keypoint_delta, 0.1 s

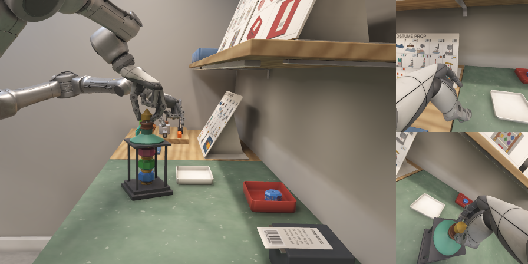R -143 131 959, 0 100 0, 100 0 -4, 24, tips 15 29 134, 26 68 135, 7 69 135, -11 44 67. L -91 198 1288, 26 84 -47, -88 0 -48, 40, tips 12 -12 134, 16 -89 135, 7 -47 80, -11 -43 71. Base. Camera 360, 1 18 98, 100 -3 0

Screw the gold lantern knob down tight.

R500500502517500510482500486t502523493i498488496m499488495r500500497 L500500500504501503496501498t501500500i500500500m500500500r500500500 B500500500
